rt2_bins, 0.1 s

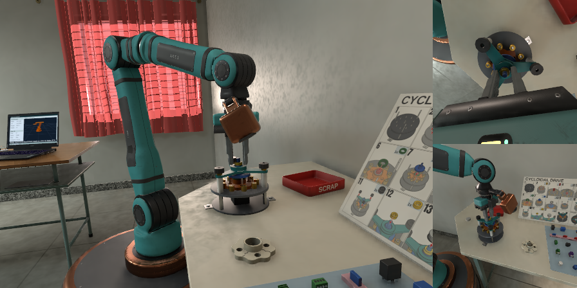R 409 -231 120, 0 0 -100, 100 -2 0, 26. Camera 491 -923 282, -19 97 -17, 98 18 -6

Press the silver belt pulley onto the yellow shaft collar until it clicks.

0 128 129 133 128 128 128 178
